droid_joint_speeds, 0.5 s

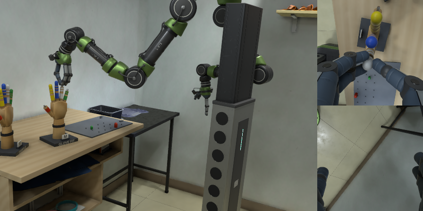R joints -1 -45 139 0 -107 36, 208 -269 134, 33 -37 -87, 76 -43 48, 126, tips 0 -75 146, 12 74 147, -12 74 147. L joints 33 26 101 13 -91 153, 554 517 293, -6 11 -99, 100 6 -6, 4, tips 0 11 144, 12 -10 146, -12 -11 146. Torso joints 827. Base. Camera -730 1457 552, 58 -79 -22, -79 -60 7

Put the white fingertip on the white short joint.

[-0.01, 0.00, 0.00, 0.00, 0.00, 0.01, 0.00, 0.000, 0.000, 0.000, 0.000, 0.000, 0.000, 0.000, 0.000, 0.000, 0.01, -0.02, -0.04, 0.01, 0.06, -0.02, 1.00, 0.000, 0.000, 0.000, 0.000, 0.000, 0.000, 0.000, 0.000, 0.000, 0.000, 0.000, 0.000, 0.000]
